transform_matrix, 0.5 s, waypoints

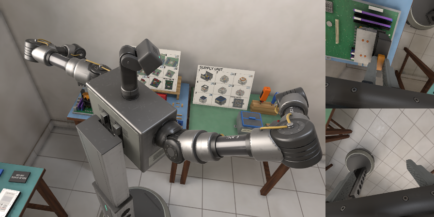R 401 -489 1321, 0 0 -100, 0 -100 0, 110. L 142 614 1057, 0 0 -100, -78 -62 0, 13. Base. Camera -340 -548 2129, 50 47 -73, 72 -69 4
right matrix: 1.000 0.001 -0.002 0.401 0.001 -1.000 0.003 -0.489 -0.002 -0.003 -1.000 1.321; gripper: 0.110
left matrix: 0.622 -0.783 -0.001 0.142 -0.783 -0.622 0.001 0.614 -0.001 0.000 -1.000 1.057; gripper: 0.013
base: 0.000 0.000 0.000

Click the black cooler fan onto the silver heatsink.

right matrix: 1.000 0.001 -0.002 0.400 0.001 -1.000 0.003 -0.490 -0.002 -0.003 -1.000 1.320
left matrix: 0.622 -0.783 -0.009 0.143 -0.783 -0.622 0.001 0.615 -0.006 0.006 -1.000 1.055; gripper: 0.000
